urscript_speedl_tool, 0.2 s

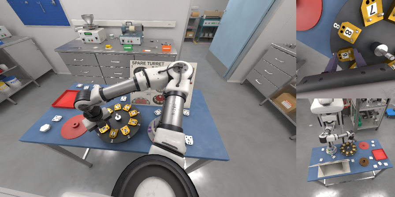R -236 499 256, 0 100 0, 70 0 71, 46. Base. Head 8 46. Camera 554, 0 72 69, 100 0 0

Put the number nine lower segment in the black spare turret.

speedl(in_tool([0.000, 0.000, 0.000, 0.00, 0.00, 0.00]), a=5)
rq_move(121)
set_base([0.000, 0.000, 0.00])
set_head([0.00, 0.00])
